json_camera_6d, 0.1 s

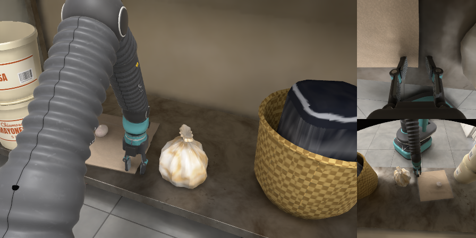R -145 163 992, -9 81 57, 97 20 -13, 40. Camera 870, 5 -82 -57
{"arm": {"position": [-0.145, 0.163, 0.992], "rotation": [0.224, -0.545, 0.808, 0.971, 0.201, -0.134], "gripper": 0.040}}

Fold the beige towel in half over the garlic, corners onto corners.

{"arm": {"position": [-0.147, 0.164, 0.994], "rotation": [0.224, -0.545, 0.808, 0.971, 0.199, -0.135], "gripper": 0.024}}
